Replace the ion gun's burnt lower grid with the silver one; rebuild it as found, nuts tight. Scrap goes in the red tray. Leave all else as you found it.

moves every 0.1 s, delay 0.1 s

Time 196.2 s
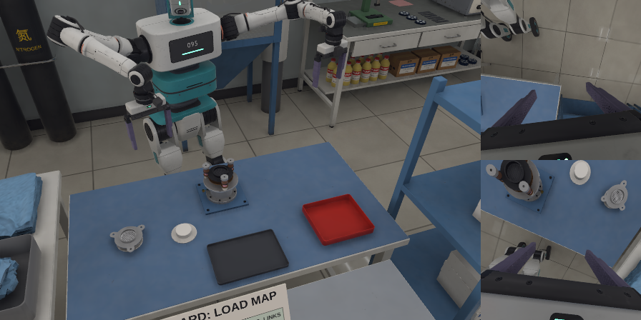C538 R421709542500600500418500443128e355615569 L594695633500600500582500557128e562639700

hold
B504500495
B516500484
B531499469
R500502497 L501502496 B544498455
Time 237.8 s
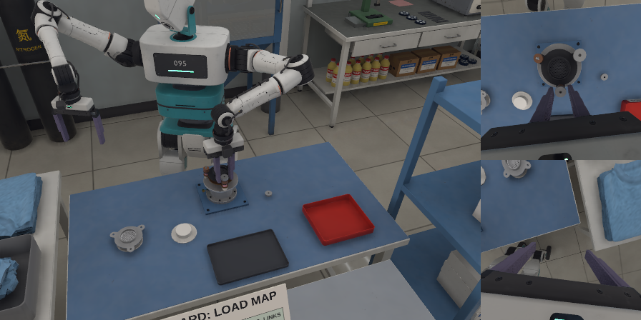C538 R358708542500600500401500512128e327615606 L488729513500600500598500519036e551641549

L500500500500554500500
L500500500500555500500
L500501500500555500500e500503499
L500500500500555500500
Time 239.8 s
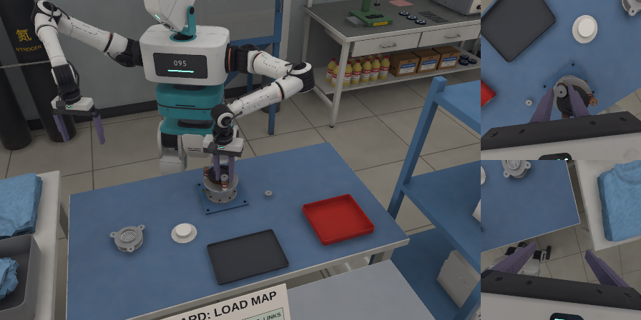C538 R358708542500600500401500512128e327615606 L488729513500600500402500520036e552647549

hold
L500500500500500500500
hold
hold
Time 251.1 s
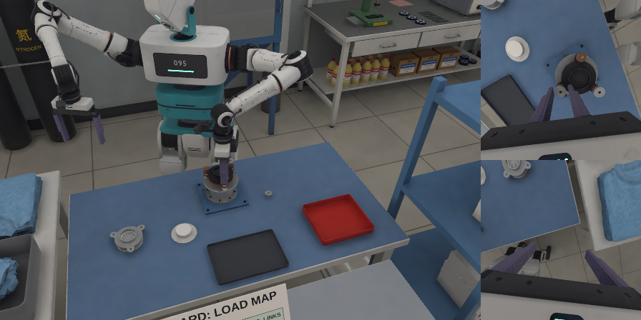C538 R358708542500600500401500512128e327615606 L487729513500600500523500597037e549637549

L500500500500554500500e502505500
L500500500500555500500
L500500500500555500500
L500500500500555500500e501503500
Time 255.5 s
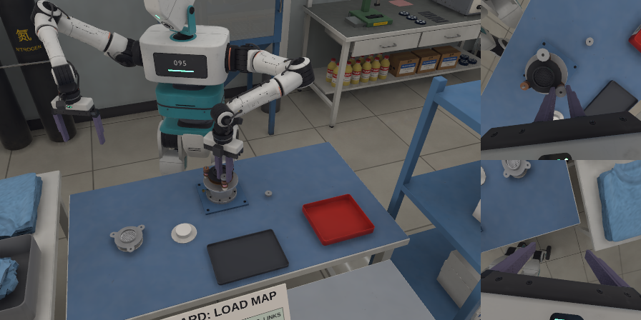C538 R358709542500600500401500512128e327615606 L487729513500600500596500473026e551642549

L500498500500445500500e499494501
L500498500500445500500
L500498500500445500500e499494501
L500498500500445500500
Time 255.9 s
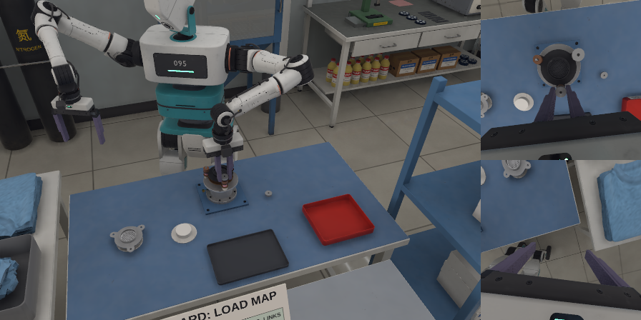C538 R358708542500600500401500512128e327615606 L487729513500600500584500554026e550639549

L500498500500445500500e498493501
L500499500500445500500
L500499500500446500500
L500500500500449500500e499494501
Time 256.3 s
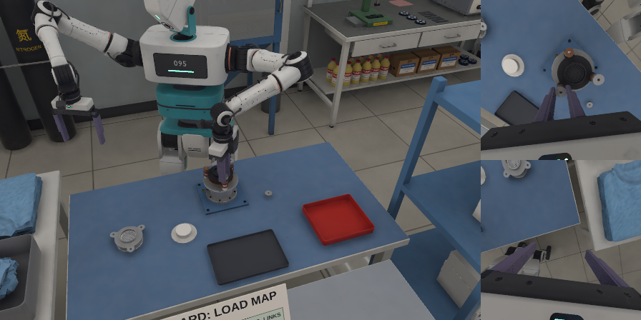C538 R358709542500600500401500512128e327615606 L487728513500600500517500599026e549637549

L500500500500468501500
hold
L500500501500499500500
hold
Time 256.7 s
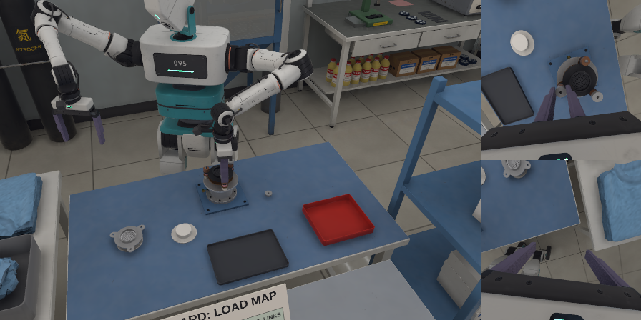C538 R358709542500600500401500512128e327615606 L487728514500600500489500599026e549636550

L500500500
L500498500
L500491500
L502483498500503500500
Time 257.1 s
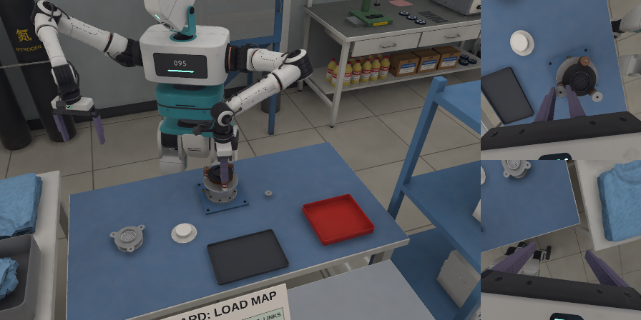C538 R358709542500600500401500512128e327615606 L487726513500600500489500599026e549635550

L511481488500520500500
L522485477500539500500e508502505
L529493471500547500500e508505504
L531501469500549500500
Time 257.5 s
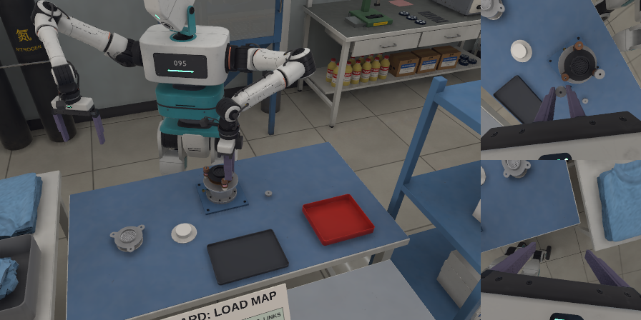C538 R358709542500600500401500512128e327615606 L496720505499600500537500593026e552636552

L529513470500550499500
L526524473499551499500
L520535478499552500500e499519494
L514541484499552500500e497521493
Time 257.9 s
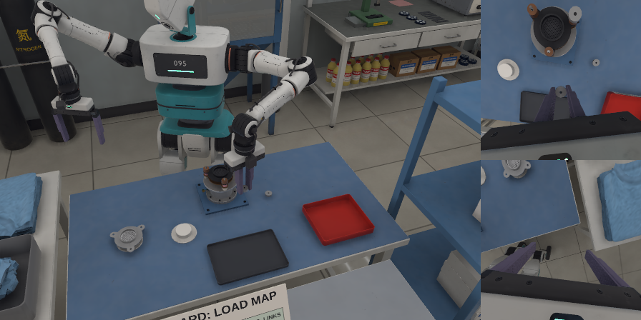C538 R358708542500600500401500512128e327615606 L507730493499600501591500541026e553645550

L510545490499552500500e497522494
L506546493499552500500e496523494
L503546496499552500500e494522494
L501545498499549500500
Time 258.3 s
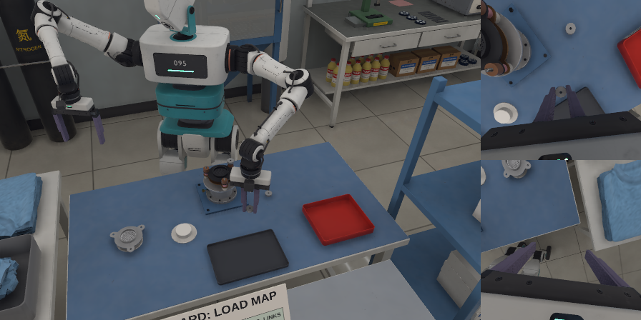C538 R358709542500600500401500512128e327616606 L510750490500600501593500464026e550655547

L501534499499531500500
L500520500499511500500
L500511500
L500507500
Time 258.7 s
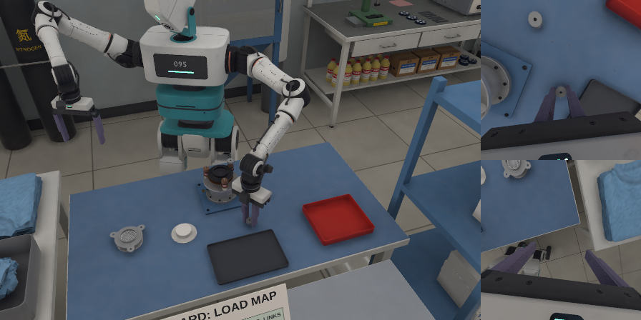C538 R358708542500600500401500512128e327616606 L510761490500600500580500440026e549661546

L500503500
hold
hold
L500501500501500500513
hold
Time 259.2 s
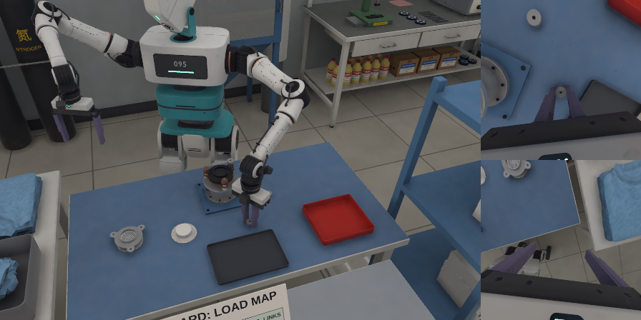C538 R358709542500600500401500512128e327616606 L510762490500600500580500440026e549661545

hold
hold
hold
hold
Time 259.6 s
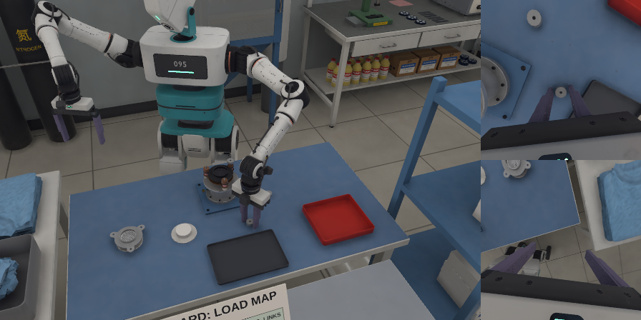C538 R358709542500600500401500512128e327616606 L510762490500600500580500440039e548661545

L500496500
L500488500
L500476500500511500500
L500465501500532500500e508482506
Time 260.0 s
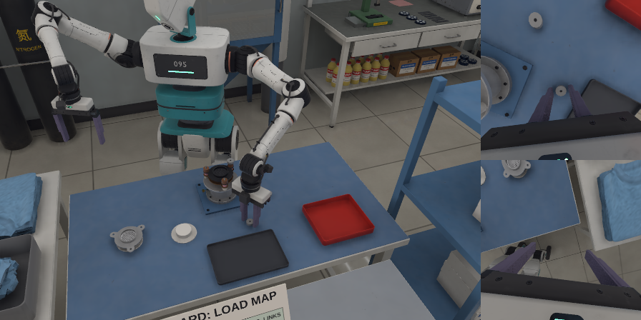C538 R358709542500600500401500512128e327616606 L510757490500600500576500435039e550659546

L499458503500548500500e508480506
L498456505500553500500e509480508
L497457508500554500500e509484508
L495458512500554500500e509484509
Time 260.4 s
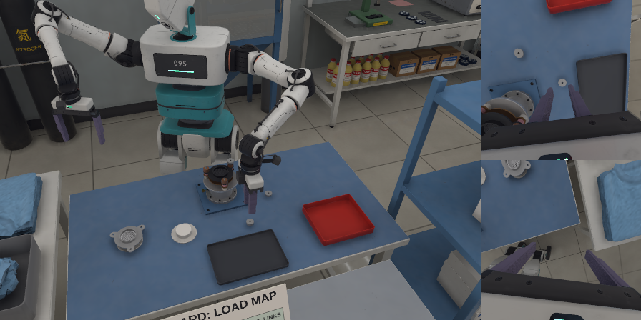C538 R358709542500600500401500512128e327615606 L510737492500600499509499400039e554651550

L493462517500554500500
L491467524501554499500
L489475531501554499500
L486486537501554500500e511494511
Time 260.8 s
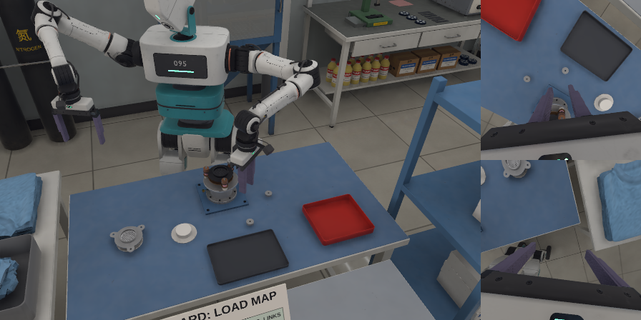C538 R358709542500600500401500512128e327615606 L506723502500600499432500426039e559646555

L485495540501554500500e510496510
L484499541501554500500e508499508
L484500541501554500500e506501506
L484500541501554500500e504501504
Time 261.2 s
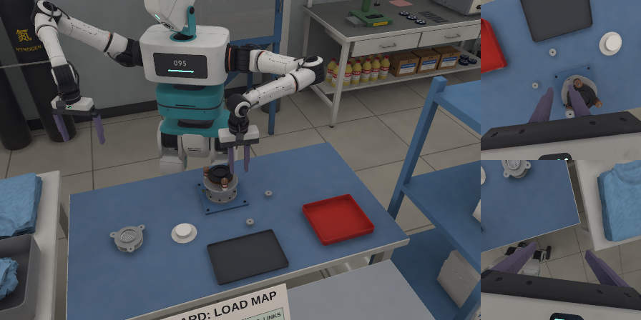C538 R358709542500600500401500512128e327615606 L499721520501600500400501501039e563645558

L485503540501553501500e504501504
L485510538501553501500
L489515529501543500500
L495517514501522500500
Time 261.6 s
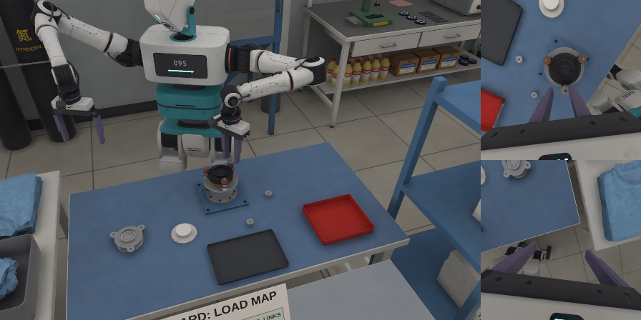C538 R358708542500600500401500512128e327615606 L493725536500600500428501569039e563647559

L499515503
L500509500
L500503499
hold
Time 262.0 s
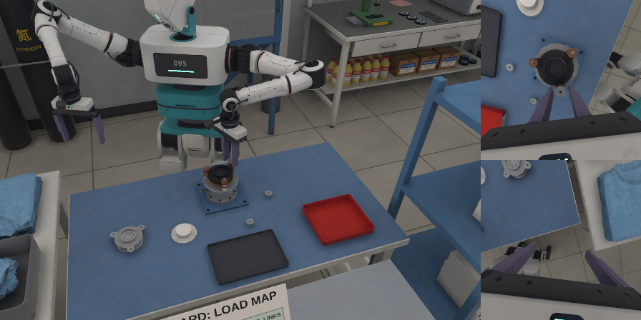C538 R358708542500600500401500512128e327615606 L492729537500600500432500573039e563649558

hold
L500500500500500500461
hold
hold
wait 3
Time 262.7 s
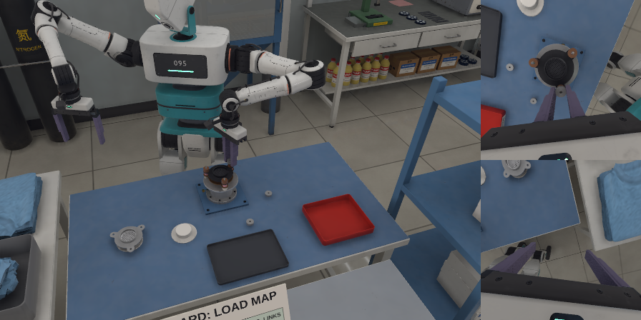C538 R358708542500600500401500512128e327615606 L492729537500600500432500573025e563649558

L500500500500497500500
L500500500500479500500
L500500500500458500500e499496500
L500500500500447500500
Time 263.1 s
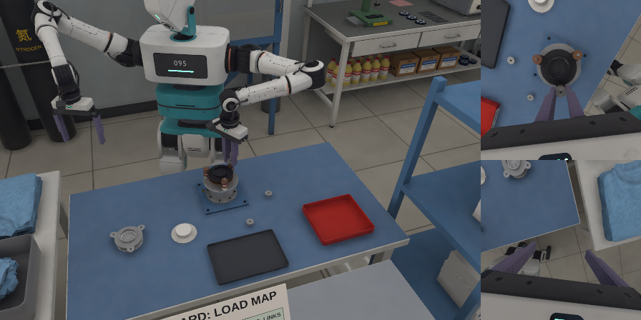C538 R358708542500600500401500512128e327615606 L492729537500600500412500547025e563648558

L500500500500445500500
L500500500500445500500
L500500500500445500500e499498500
L500500500500445500500
